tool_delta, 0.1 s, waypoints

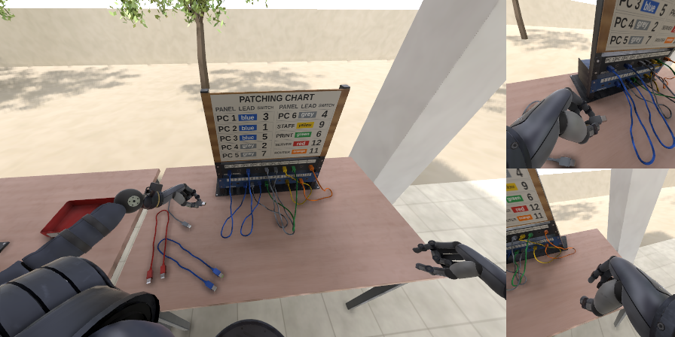R 446 477 174, -57 77 30, 47 0 88, 17, tips 15 24 124, 15 70 125, 6 43 74, -10 40 66, -21 39 60. L -222 544 406, 67 74 -5, -7 0 -100, 4, tips 16 -33 124, 16 -60 125, 7 -45 63, -10 -43 56, -22 -42 51. Base. Head 20 42. Camera 1472, 0 67 74, 100 0 0

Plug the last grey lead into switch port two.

R500500500498500502499t500500500i500500500m501499500r500500500l500500500 L541509512524500474497t501492498i501508497m500501501r500500500l501501501 B500500500 E499500
